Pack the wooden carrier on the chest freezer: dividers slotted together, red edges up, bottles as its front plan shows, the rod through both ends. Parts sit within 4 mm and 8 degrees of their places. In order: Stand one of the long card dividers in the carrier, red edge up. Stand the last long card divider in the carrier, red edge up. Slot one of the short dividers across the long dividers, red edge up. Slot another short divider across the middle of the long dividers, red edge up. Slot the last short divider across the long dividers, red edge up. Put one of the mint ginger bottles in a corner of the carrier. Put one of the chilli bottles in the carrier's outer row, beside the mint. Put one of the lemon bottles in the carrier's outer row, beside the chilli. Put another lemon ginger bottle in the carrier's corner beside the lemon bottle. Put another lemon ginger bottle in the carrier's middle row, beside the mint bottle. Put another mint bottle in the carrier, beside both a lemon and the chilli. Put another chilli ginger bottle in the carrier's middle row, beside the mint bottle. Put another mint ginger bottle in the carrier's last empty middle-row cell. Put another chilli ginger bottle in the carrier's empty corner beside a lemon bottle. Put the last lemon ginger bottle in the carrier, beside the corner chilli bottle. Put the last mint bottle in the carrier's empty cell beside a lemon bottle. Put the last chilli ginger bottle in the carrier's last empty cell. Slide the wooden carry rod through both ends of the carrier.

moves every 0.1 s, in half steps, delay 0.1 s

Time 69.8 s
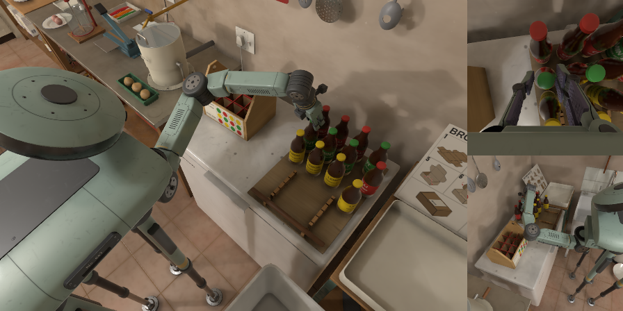C554 R556689423534590526559500420035e454658440

hold
hold
R500500500
hold
hold
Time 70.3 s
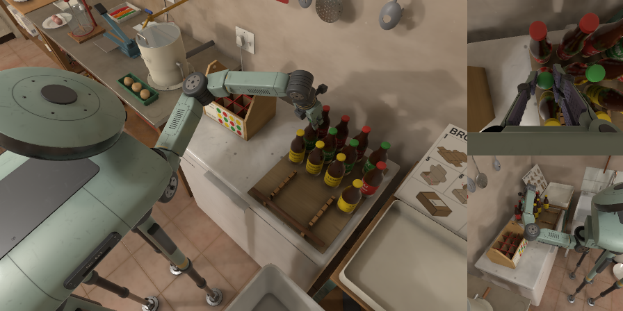C554 R556689423534590525559500420027e454658440

hold
R500476500
R496452502
R486430502500502500500
R468426506502504499500
